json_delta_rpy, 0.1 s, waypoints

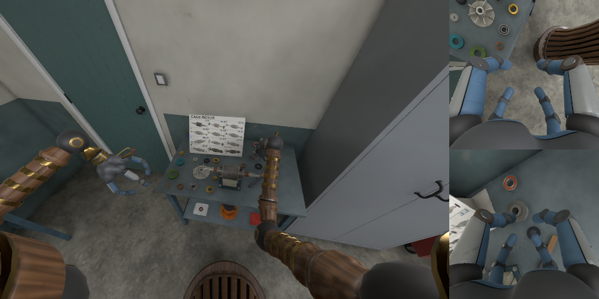R 814 -262 138, 55 -5 -83, -82 -20 -53, 54, tips 0 -37 179, 37 0 179, 0 37 179, -36 0 178. L 493 399 284, 0 -42 -91, -47 -80 37, 79, tips 0 49 179, 50 0 179, 0 -50 179, -49 0 179. Base. Head 0 46. Camera 116 3 894, 69 0 -72, 0 -100 0

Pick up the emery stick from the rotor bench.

{"right": {"position": {"x": -10.5, "y": -29.5, "z": -16.8}, "rotation": {"roll": -1.2, "pitch": 7.5, "yaw": -2.6}, "grip": 0.27, "thumb": {"thumb_x": 0.0, "thumb_y": 0.5, "thumb_z": 0.0}, "index": {"index_x": 0.1, "index_y": -0.1, "index_z": 0.1}, "middle": {"middle_x": 0.0, "middle_y": -0.9, "middle_z": 0.1}, "ring": {"ring_x": 0.1, "ring_y": 0.0, "ring_z": 0.5}}, "left": {"position": {"x": -0.2, "y": -0.4, "z": 0.1}, "rotation": {"roll": 0.3, "pitch": 0.1, "yaw": -0.2}, "thumb": {"thumb_x": 0.0, "thumb_y": 0.2, "thumb_z": 0.1}, "index": {"index_x": 0.4, "index_y": 0.0, "index_z": 0.1}, "middle": {"middle_x": 0.0, "middle_y": -0.3, "middle_z": 0.1}, "ring": {"ring_x": -0.4, "ring_y": 0.0, "ring_z": 0.1}}, "base": {"forward": -0.2, "left": -0.1, "turn_left": 0.0}, "head": {"pan": -0.1, "tilt": 0.2}}
